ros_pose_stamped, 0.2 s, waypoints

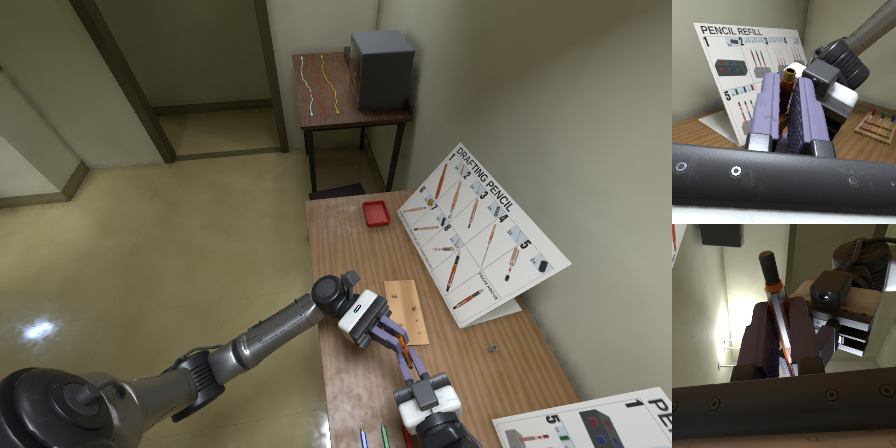R 408 42 175, 55 80 -26, -83 49 -26, 12. L 406 76 227, 0 -93 36, -100 -4 -8, 11. Base. Camera 216 51 751, 46 43 -78, 68 -74 0
right_pose: {position: {x: 0.4078, y: 0.0420, z: 0.1749}, orientation: {x: -0.461, y: 0.645, z: 0.209, w: 0.573}}
right_gripper: {position: 0.0125}
left_pose: {position: {x: 0.4063, y: 0.0764, z: 0.2266}, orientation: {x: 0.383, y: -0.418, z: 0.609, w: 0.555}}
left_gripper: {position: 0.0109}
base: {forward: 0.0000, left: 0.0000, turn_left: 0.000}

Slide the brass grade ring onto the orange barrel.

right_pose: {position: {x: 0.4079, y: 0.0422, z: 0.1761}, orientation: {x: -0.462, y: 0.643, z: 0.206, w: 0.575}}
right_gripper: {position: 0.0000}
left_pose: {position: {x: 0.4066, y: 0.0768, z: 0.2258}, orientation: {x: 0.389, y: -0.417, z: 0.605, w: 0.556}}
left_gripper: {position: 0.0179}
